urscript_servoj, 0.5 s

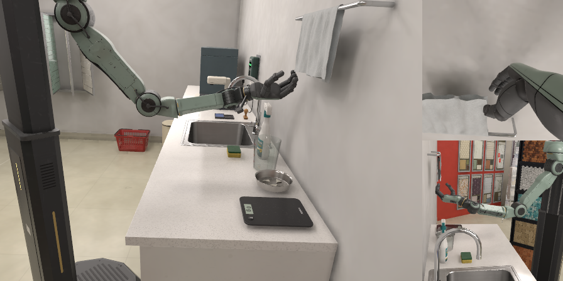R joints 37 33 67 -119 -30 -25, 611 -590 428, -16 -68 71, 83 -49 -28, 40, tips 20 27 148, 27 85 150, 5 86 150, -16 87 145. Torso joints 801. Camera -399 -1159 543, 69 65 -32, 69 -72 5
servoj([0.6517, 0.5839, 1.1703, -2.0781, -0.5294, -0.4407])
rq_move(167)
set_thumb([0.020, 0.027, 0.148])
set_index([0.027, 0.085, 0.150])
set_middle([0.005, 0.086, 0.150])
set_ring([-0.016, 0.087, 0.145])
set_torso([0.801])

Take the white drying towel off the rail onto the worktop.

servoj([0.6642, 0.5798, 1.2021, -2.0392, -0.5023, -0.4802])
set_index([0.027, 0.086, 0.150])
set_ring([-0.016, 0.086, 0.145])
